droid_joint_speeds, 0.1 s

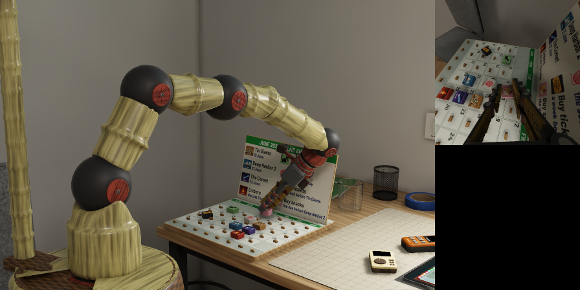R joints 16 33 57 30 -141 -78 -125, 722 -18 60, -4 64 -77, 100 6 1, 25. Torso joints 117. Base. Camera -1053 -1011 785, 81 53 -26, 55 -84 -1

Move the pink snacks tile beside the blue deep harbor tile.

[-0.05, -0.48, 0.26, 0.31, 0.06, 0.18, 0.14, 0.88, 0.000, 0.000, 0.000, 0.00]
